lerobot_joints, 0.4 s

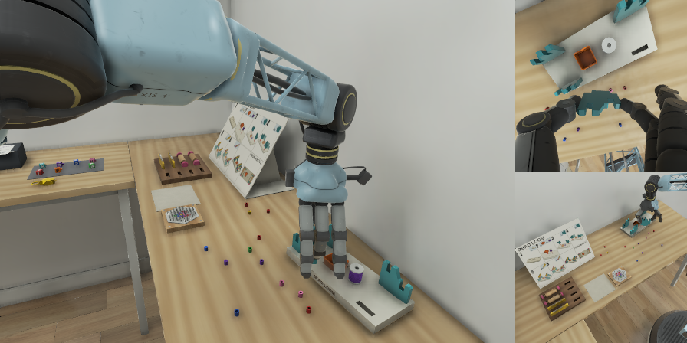R joints 63 58 69 90 124 -72 -39, 731 -281 132, 0 0 -100, -57 -82 0, 63, tips 0 -45 176, 30 99 175, 0 42 178, -30 96 176. Torso joints 458. Base. Camera 283 -665 529, 56 73 -40, 80 -61 2
{"j1.pos": 63.1, "j2.pos": 58.2, "j3.pos": 69.0, "j4.pos": 90.3, "j5.pos": 123.7, "j6.pos": -72.1, "j7.pos": -39.3, "grip.pos": 42, "thumb_x.pos": 0.0, "thumb_y.pos": -45.0, "thumb_z.pos": 175.5, "index_x.pos": 30.3, "index_y.pos": 99.4, "index_z.pos": 174.9, "middle_x.pos": 0.0, "middle_y.pos": 41.6, "middle_z.pos": 177.6, "ring_x.pos": -30.3, "ring_y.pos": 95.6, "ring_z.pos": 175.7, "t1.pos": 457.9, "forward.pos": 0.0, "left.pos": 0.0, "turn_left.pos": 0.0}

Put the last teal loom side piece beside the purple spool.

{"j1.pos": 64.1, "j2.pos": 65.7, "j3.pos": 69.9, "j4.pos": 77.2, "j5.pos": 118.5, "j6.pos": -78.0, "j7.pos": -74.5, "grip.pos": 32, "thumb_x.pos": 0.0, "thumb_y.pos": -21.5, "thumb_z.pos": 170.6, "index_x.pos": 30.3, "index_y.pos": 99.3, "index_z.pos": 175.0, "middle_x.pos": 0.0, "middle_y.pos": 6.6, "middle_z.pos": 168.3, "ring_x.pos": -30.3, "ring_y.pos": 95.3, "ring_z.pos": 175.9, "t1.pos": 457.9, "forward.pos": -0.2, "left.pos": 0.0, "turn_left.pos": 0.0}
